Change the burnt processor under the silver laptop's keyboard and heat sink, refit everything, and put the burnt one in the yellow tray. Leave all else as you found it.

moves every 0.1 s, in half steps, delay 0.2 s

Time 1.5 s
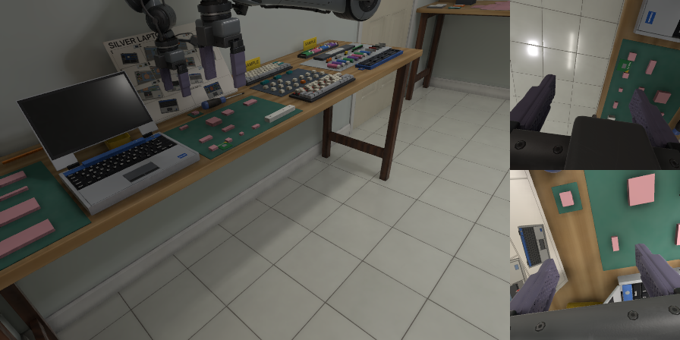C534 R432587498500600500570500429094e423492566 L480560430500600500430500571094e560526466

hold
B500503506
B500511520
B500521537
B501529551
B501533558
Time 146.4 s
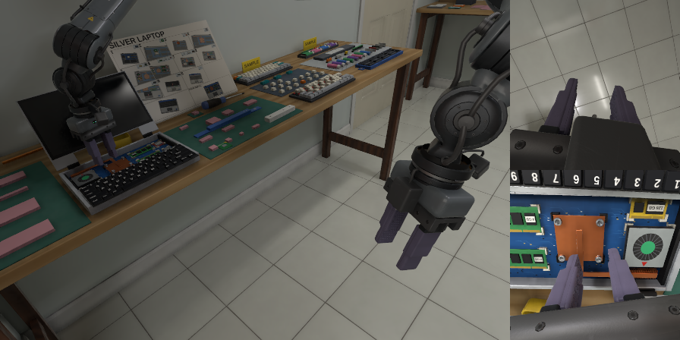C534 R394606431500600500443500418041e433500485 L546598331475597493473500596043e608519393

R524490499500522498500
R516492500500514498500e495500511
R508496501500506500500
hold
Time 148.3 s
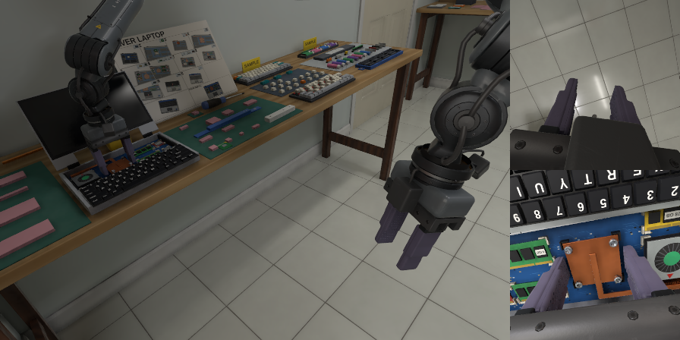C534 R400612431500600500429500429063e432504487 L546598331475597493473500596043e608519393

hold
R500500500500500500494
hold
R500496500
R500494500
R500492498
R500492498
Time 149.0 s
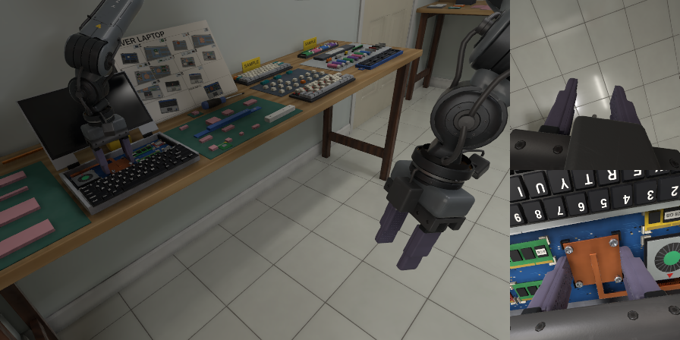C534 R400612431500600500429500429059e432504487 L546598331475597493473500596043e608519393

hold
hold
hold
R500480502
R502460502
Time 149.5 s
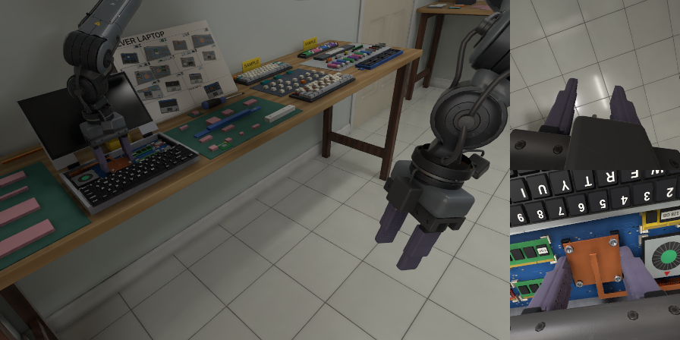C534 R400611430500600500429500429059e432503487 L546598331475597493473500596043e608519393

R509450505
R525452509
R552462521
R573474529
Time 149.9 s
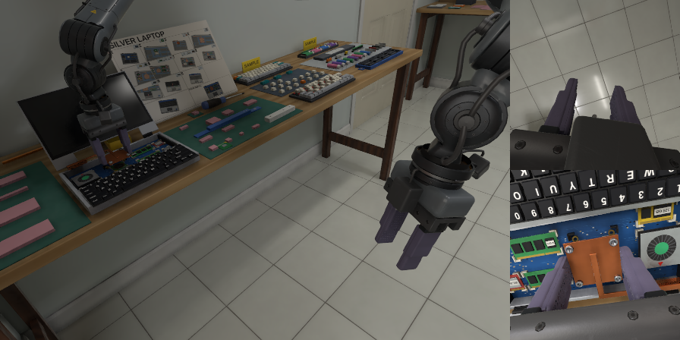C534 R401604431500600500429500429059e429497490 L546598331475597493473500596043e608519393

R581480532500502500500
R583480533500504498500
R583482531500510498500
R585484531502518500500
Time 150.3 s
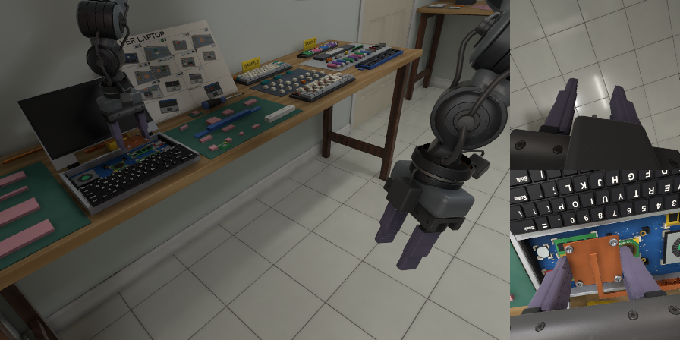C534 R415597437499600500429499430059e423490501 L546598332475597493473500596043e608519393

R585488531502526500500
R585490527500532498500
R585494527500536498500
R585494527500540500500
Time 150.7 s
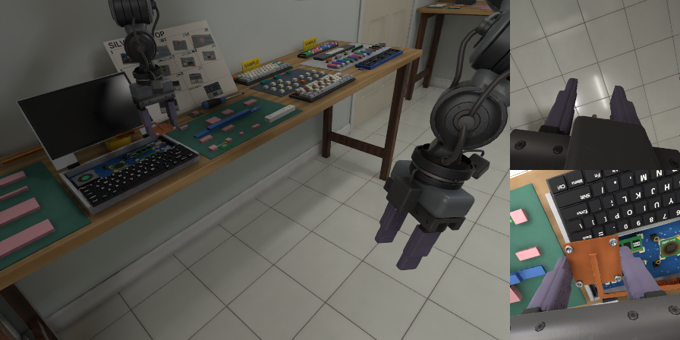C534 R434593444499600500420499440059e421489507 L546598331475597493473500596043e608519393

R587494527500542500500
R587496527500544498500e504504484
R586494525500544498500
R585494527500544500500
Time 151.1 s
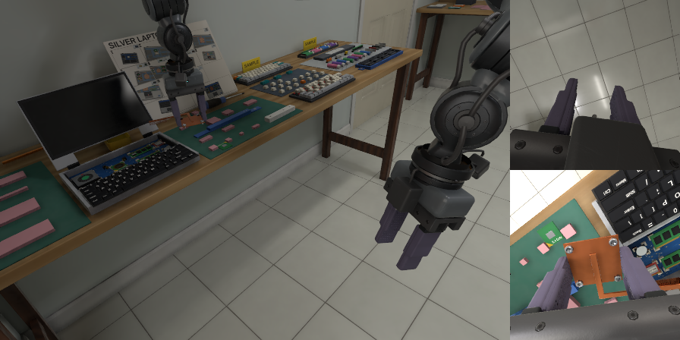C534 R453592451500600500406499466059e421491508 L546598331475597493473500596043e608519393

R585496527502542500500
R584494525502542500500
R572494521500536500500e520490454
R556496517500528500500e517480458
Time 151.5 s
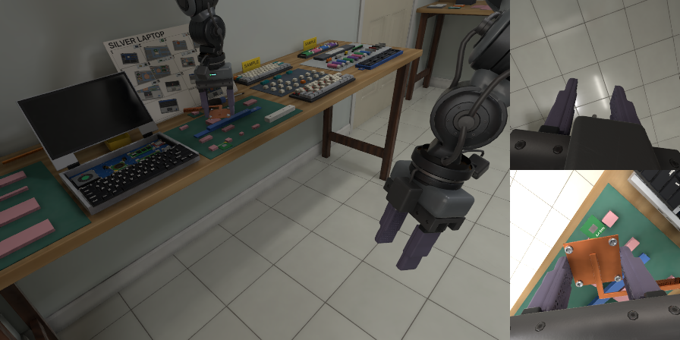C534 R472591457500600500400500499059e423492502 L546598332475597493473500596043e608519393

R529498510500516500500e509490475
hold
hold
hold
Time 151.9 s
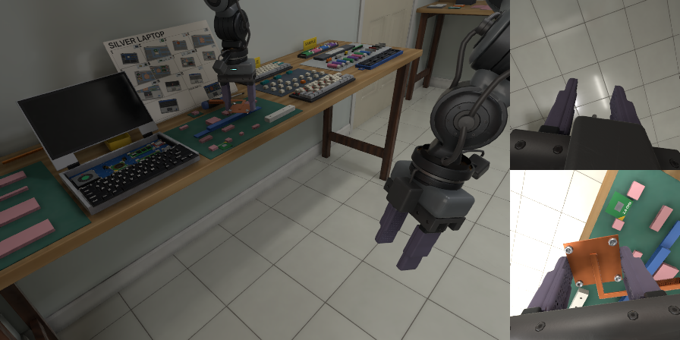C534 R484590461500600500402500520059e427491494 L546598331475597493473500596043e608519393

hold
hold
B500500498
R500500500 B500500492
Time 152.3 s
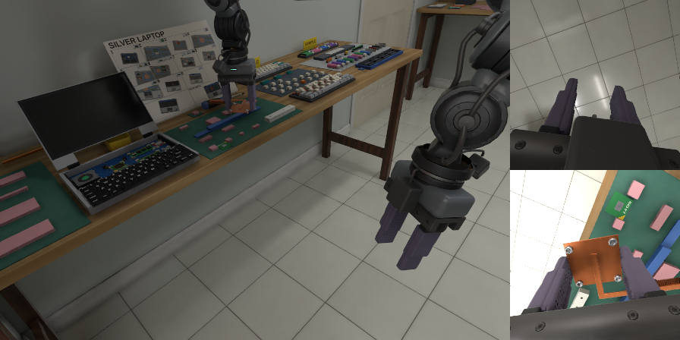C534 R484590461500600500402500520059e427491494 L546598331475597493473500596043e608519393

B500500482
B500501473
B500501465
B500501457
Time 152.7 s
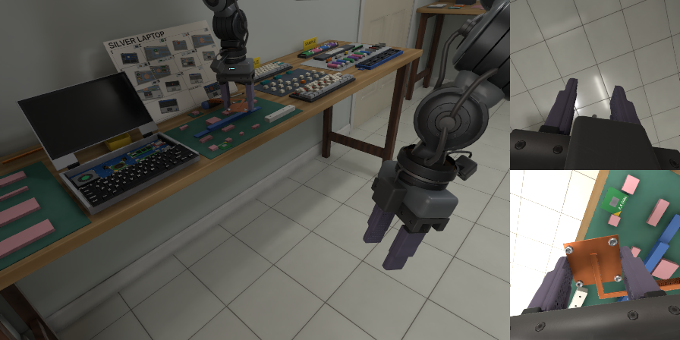C534 R483590463500600500403500524059e426491497 L540598332475597494477500597043e605519391

B500501449
B499502442
B499502437
B500502432
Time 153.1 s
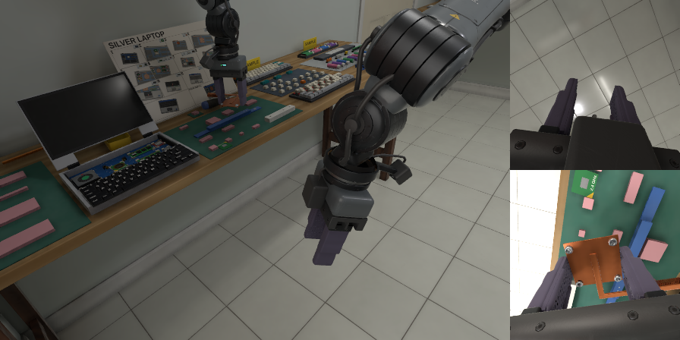C534 R477590475500600500407500537059e426491515 L514598336474597498491500600043e589519386

B500502428
B500502425
B500502422
B500502421
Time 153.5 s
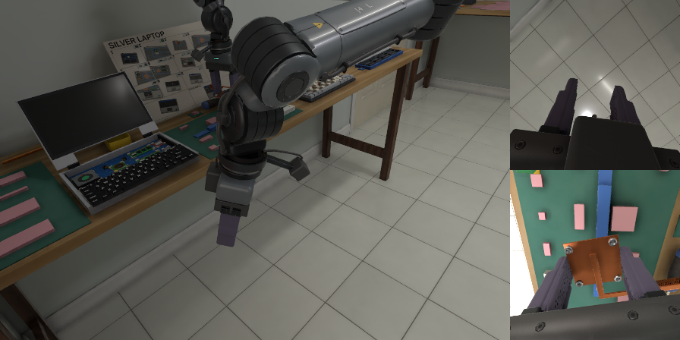C534 R471590493500600500418500557059e430491542 L478598350474597503513500599043e563519382

B499502421
B499502422
B500502424
B500502428
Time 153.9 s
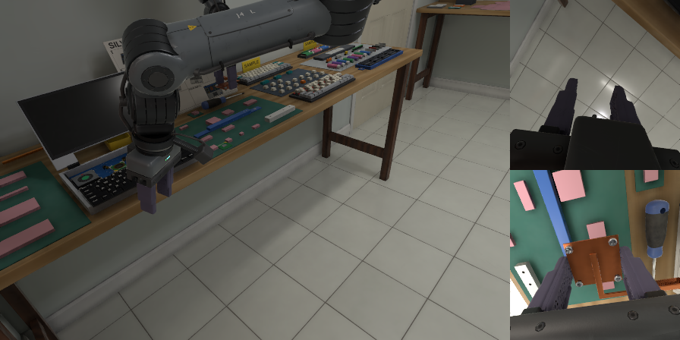C534 R470590515500600500434500575059e442491573 L442598374476597509537500593043e532519385

B500502432
B500502437
B500502442
B500502449
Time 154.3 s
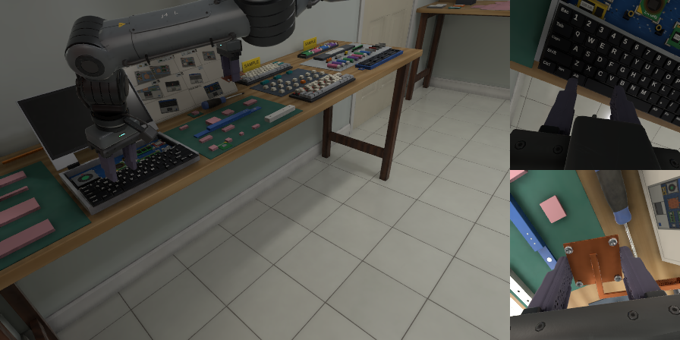C534 R474590534500600500452500588059e460491597 L415598403479597514556500583043e505519394

B499501457
B499501465
B500501473
B500500482
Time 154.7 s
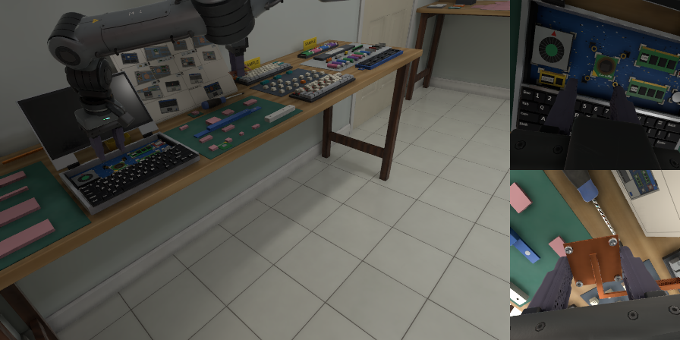C534 R479590546500600500466500594059e475491612 L401598426481597517568500573043e487519404

B500500491
hold
hold
hold
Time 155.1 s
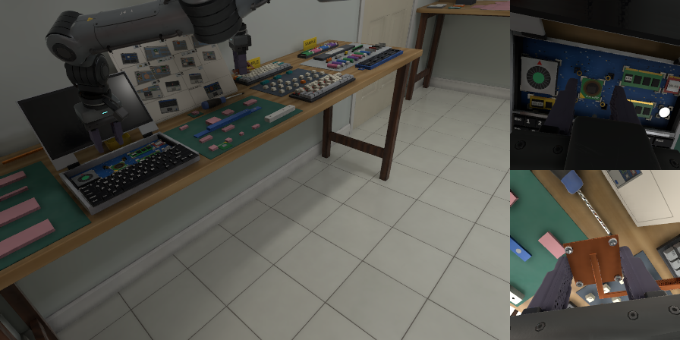C534 R481590550500600500470500596059e482491617 L397598434482597518572500570043e481519409

hold
L500504500
L502528498
L504552497
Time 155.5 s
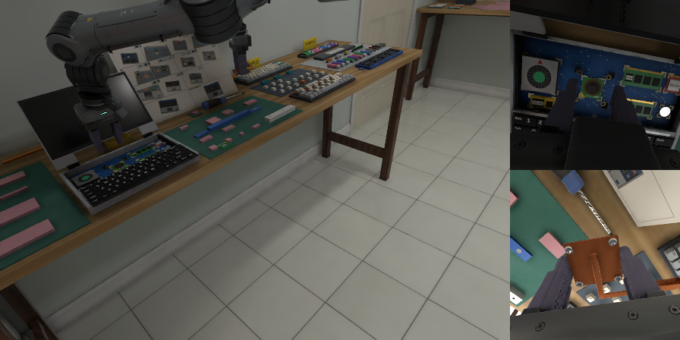C534 R481590550500600500470500595059e482491617 L397598433482597518571500570043e481519409

L506560497
L504552499
L500532498
L500516498
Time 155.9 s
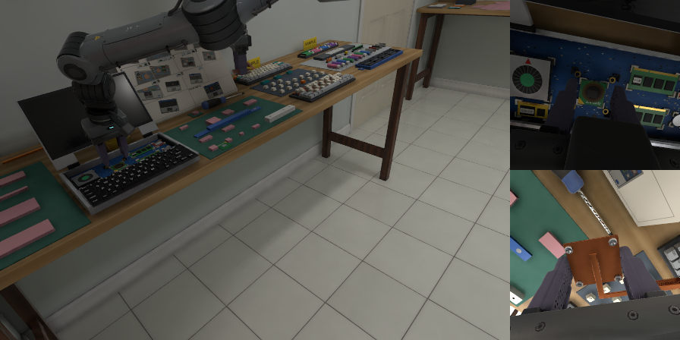C534 R481590550500600500470500595059e482491617 L398608433482597518571500570043e481523411

hold
hold
L498500502500500500489
hold
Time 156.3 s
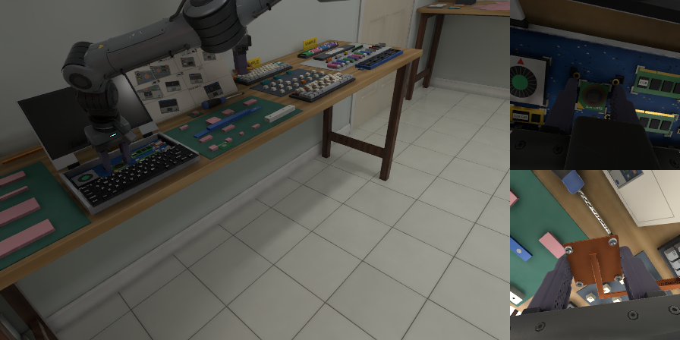C534 R481590550500600500470500595059e482491617 L399612432482597518571500570043e481525412

hold
hold
hold
L502500500500500500496
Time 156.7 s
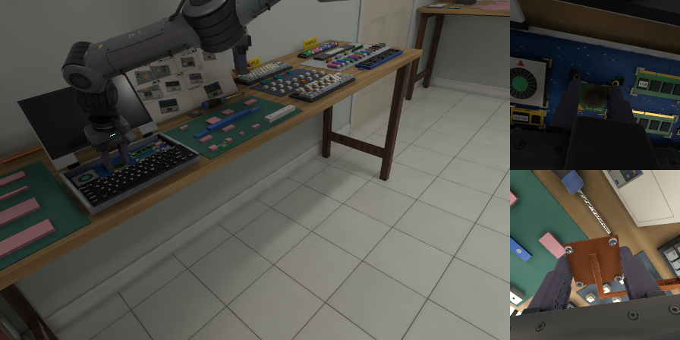C534 R480590550500600500470500595059e482491617 L398612433482597518571500570035e481524413

hold
L500496498
L500492498
L500482498
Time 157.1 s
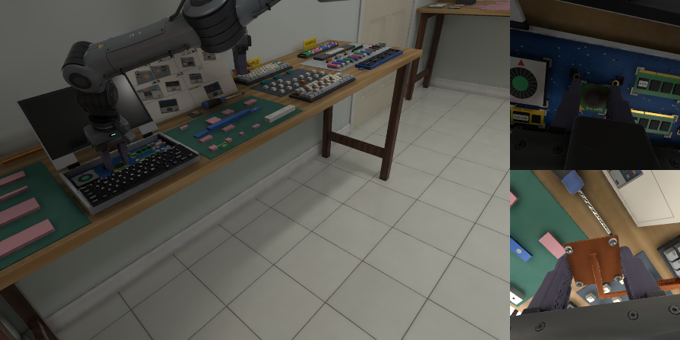C534 R480590550500600500470500595059e482491617 L398612433482597518571500570034e481524413

L500474500
L500470500
L500468500
L500480500
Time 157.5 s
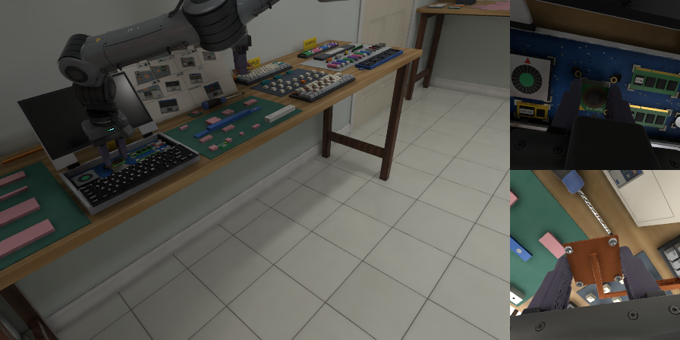C534 R481590550500600500470500595059e482491617 L398607432482597518572500570034e481523411

hold
hold
L518490520
L537480541
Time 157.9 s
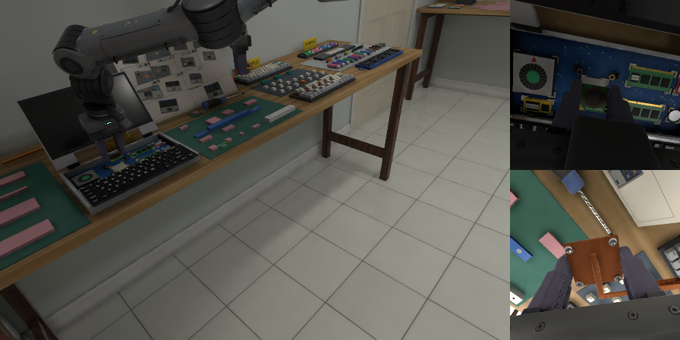C534 R481590550500600500470500595059e482491617 L398604432482597518571500570034e482522409

L553478557
L562480570
L565488579e519504476
L567496579e510494481
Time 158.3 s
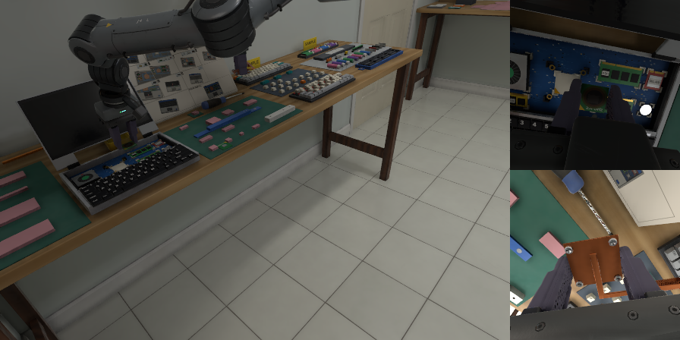C534 R481590550500600500470500595059e482491617 L407600442482597518571501570034e486525404

L569502577e507498489
L569504579e504506501
L569504579e497502506
L567508577e495506511
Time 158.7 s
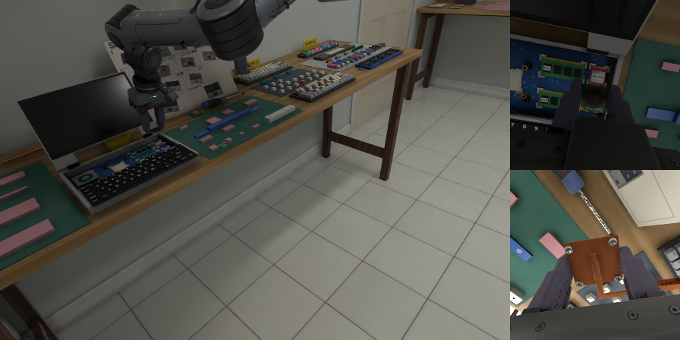C534 R480590550500600500470500595059e482491617 L422599460482597518571501570034e490525400

L558518568e496518518
L549532557e499524520
L534544537
L518550518
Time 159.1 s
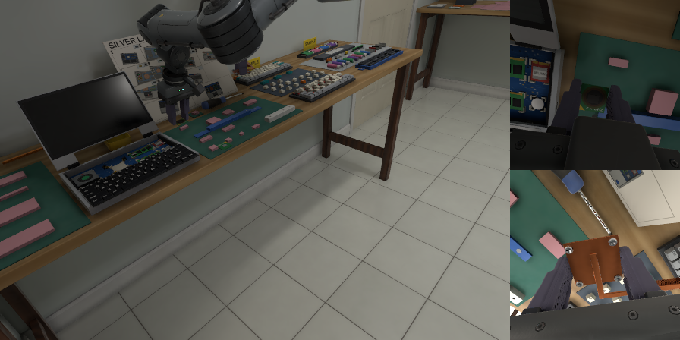C534 R481590550500600500470500595059e482491617 L436602476482597518571500570034e489528403

L507544507
L502530502500500500510
L500514502500500500509
L500504500
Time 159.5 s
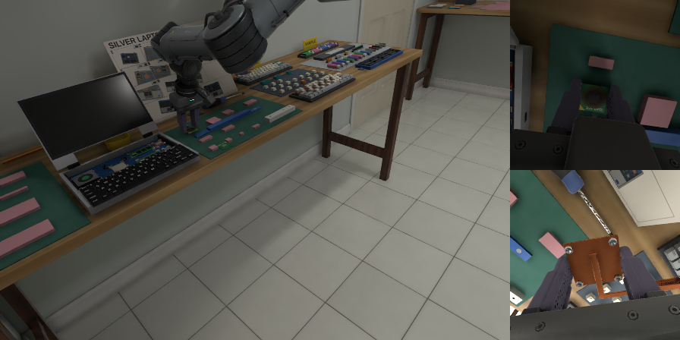C534 R481590550500600500470500595059e482491617 L440612480482597518571500570034e490533406

hold
hold
hold
hold
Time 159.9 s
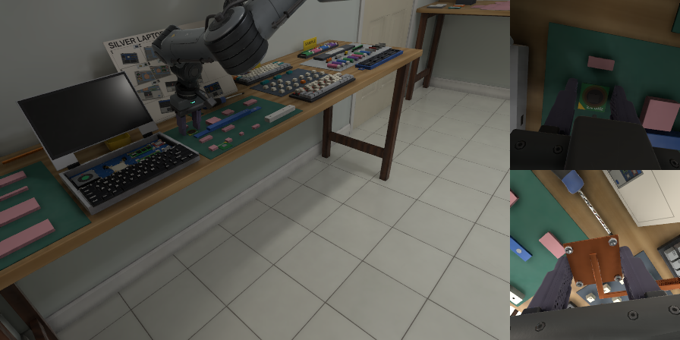C534 R481590550500600500470500595059e482491617 L440613480482597518571500570043e490534406

hold
L502466500502516500500
L508436497502540500500
L532442474502570502500
L559464449502592500500
L579484433502604500500
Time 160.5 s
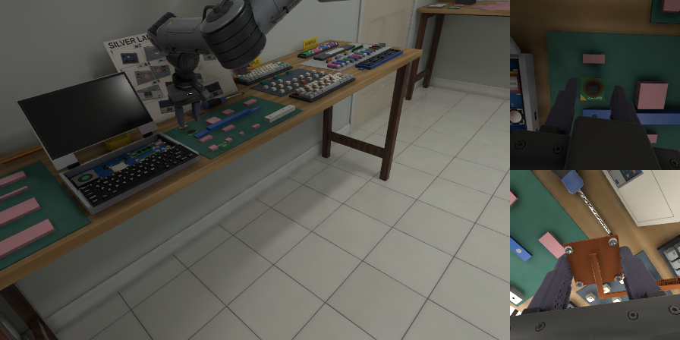C534 R480590550500600500470500595059e482491617 L441604480486596523585500553043e490530404

L586494428504606501500e534462442
L588500426504606499500e524452451
L581502430502602498500e511444463
L559516445502582498500e500464484
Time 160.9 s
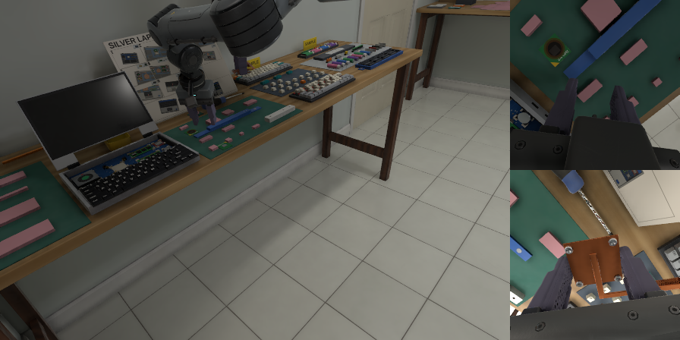C534 R481590550500600500470500595059e482491617 L459601465506596528597500477043e497522390

L537526464502560496500e496490499
L520522482500536498500
L509510493500516500500
L502504496500506500500
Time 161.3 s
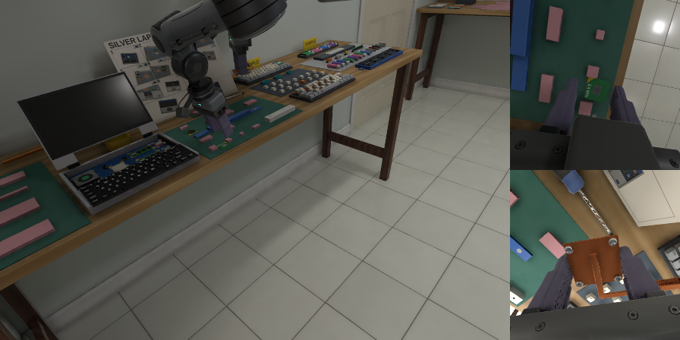C534 R481590550500600500470500595059e482491617 L471605454522595522570500428043e498515385

L500502498
hold
hold
L502516498500500500497
L502530498500500500497
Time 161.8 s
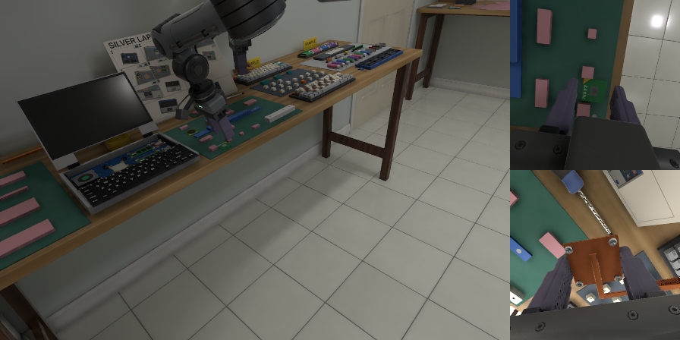C534 R481590550500600500470500595059e482491617 L471605454523595521566500425043e498515386

L502530500
L500524500
L498516500
L500510500
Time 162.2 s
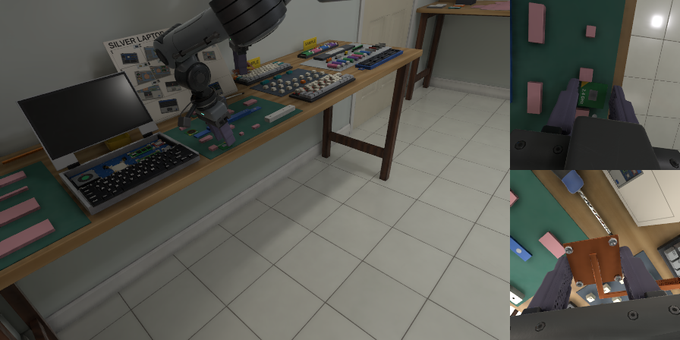C534 R481590550500600500470500595059e482491617 L472611454523595521566500425040e498517387

L500506500
hold
L500500500498498500492
hold
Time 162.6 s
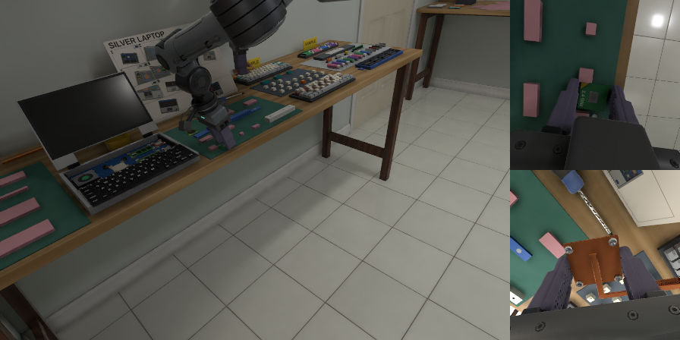C534 R481590550500600500470500595059e482491617 L472613454523595521566500425040e498518387

L500500500500500500500
hold
hold
L500496500500500500497
L500490500
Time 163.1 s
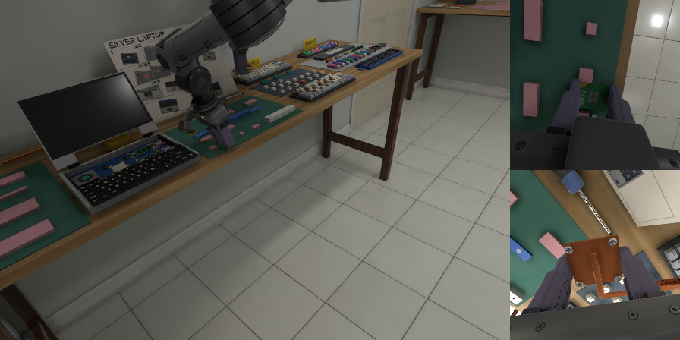C534 R481590550500600500470500595059e482491617 L472613454523595520567500426034e498518387

L500482500
L500476500
L498472500
L498474500
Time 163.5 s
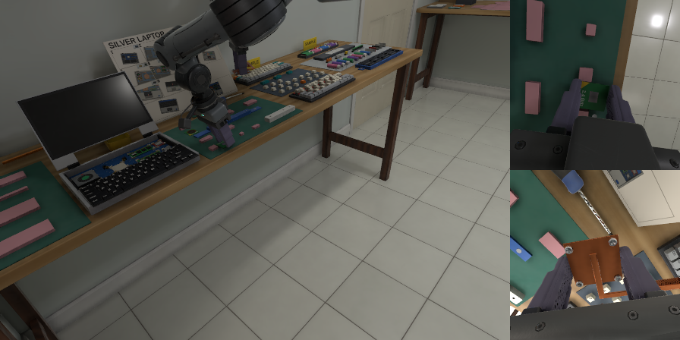C534 R481590550500600500470500595059e482491617 L472611454523595520567500426034e498518387

L500484500
hold
hold
hold
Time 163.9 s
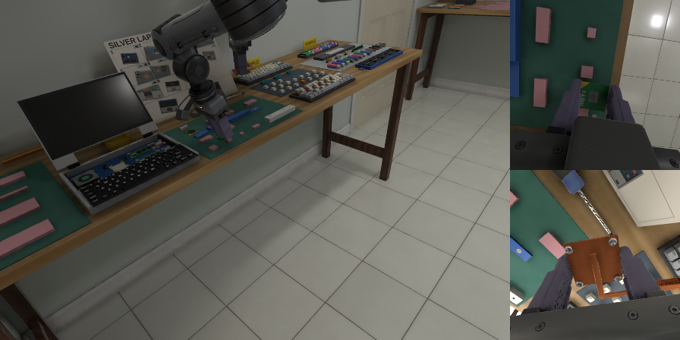C534 R480590550500600500470500595059e482491617 L472606454523595520567500426034e498515386

L470488494500480500500
L437478486500454500500
L414474479500430500500
L404478478500412500500
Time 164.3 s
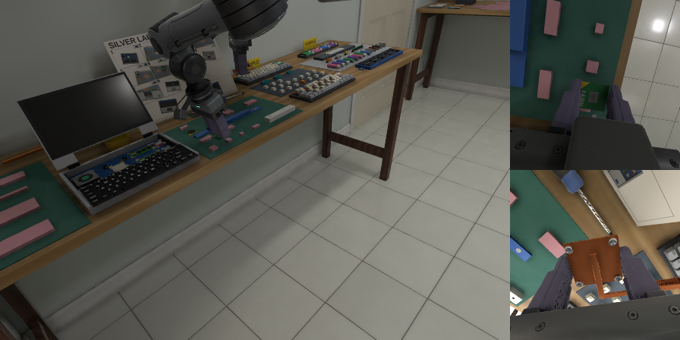C534 R481590550500600500470500595059e482491617 L467604453521595523575500434034e498515385

L408490478500402500500
L416498479500400500500e513500490
L420502478500400502500
L418502476500398502500
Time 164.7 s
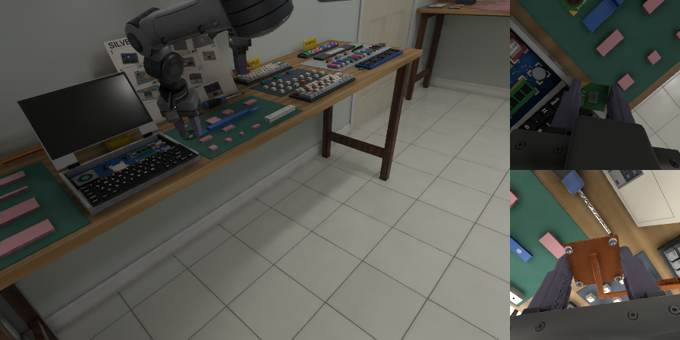C534 R480590550500600500470500595059e482491617 L447601447502595531600499496034e501514383

L420502476500398500500
L422502476500398500500
L423502474500398502500
L425502472500398502500e467512534
